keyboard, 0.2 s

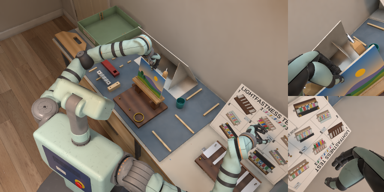R 502 878 434, 95 32 -3, -2 14 99, 29, tips 12 18 104, 18 60 105, 4 60 105. L 59 927 845, -11 99 -13, -74 -16 -65, 0, tips 12 -32 104, 17 -43 106, 5 -45 105. Base. Camera 1192, 1 81 58, 100 -1 0

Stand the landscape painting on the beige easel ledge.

L> d1 w1 thumb -1 12 4 index 1 -10 4 middle -1 -4 2
